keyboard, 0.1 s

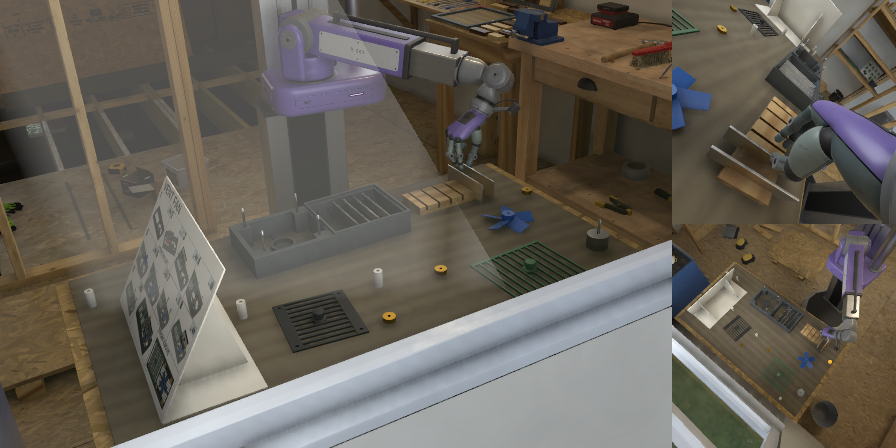R 279 773 1708, 0 100 0, -90 -1 -44, 14, tips 15 33 122, 24 62 123, 6 62 123, -8 32 78, -18 32 70. Base. Camera 870, -3 48 88, 100 7 0

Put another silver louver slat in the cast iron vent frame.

> f4 x1
